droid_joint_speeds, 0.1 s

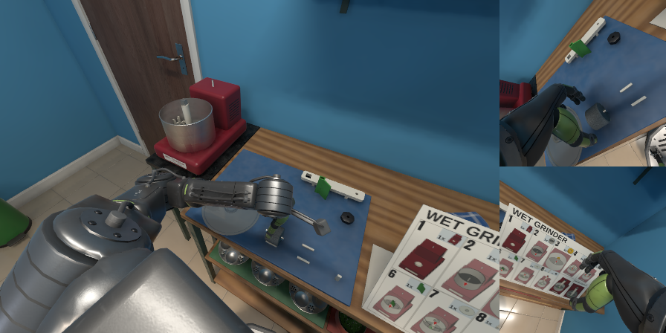R joints 91 90 -65 131 83 -82 43, 373 -345 330, 0 1 -100, 100 -2 0, 61, tips 15 9 124, 24 85 125, 6 85 126, -10 40 66, -22 39 60. L joints 35 43 -54 132 27 -108 68, 366 181 94, -18 10 -98, -97 -15 16, 72, tips 15 -3 125, 24 -90 125, 6 -90 125, -10 -40 66, -22 -39 59. Torso joints 414. Base. Head 39 45. Camera 84 50 625, 55 44 -71, 62 -78 0

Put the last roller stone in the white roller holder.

[0.00, 0.00, 0.00, 0.00, 0.00, 0.00, 0.00, 0.36, 0.000, 0.000, 0.000, 0.000, 0.000, 0.000, 0.000, 0.000, 0.000, 0.000, 0.000, 0.000, 0.000, 0.000, 0.000, -0.10, 0.00, -0.08, -0.07, -0.14, 0.13, 0.02, 0.25, 0.000, 0.000, 0.000, 0.000, 0.000, 0.000, 0.000, 0.000, 0.000, 0.000, 0.000, 0.000, 0.000, 0.000, 0.000, 0.000, 0.000, 0.000, 0.00, 0.00, 0.00]
